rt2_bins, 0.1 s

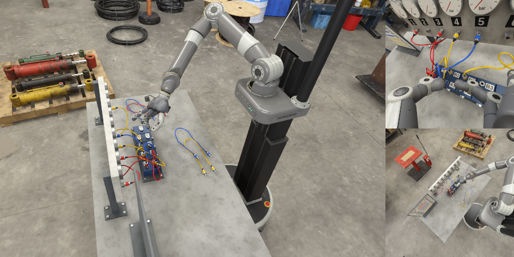R 614 -91 1034, 55 44 -71, 31 -90 -32, 18, tips 0 -22 158, 30 125 157, 0 20 160, -30 125 157. Base. Camera 836 868 1989, -32 -65 -69, -93 37 8

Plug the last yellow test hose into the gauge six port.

0 112 142 129 121 129 143 225 128 128 128 128 128 128 128 128 128 128 128 128 128 128 128
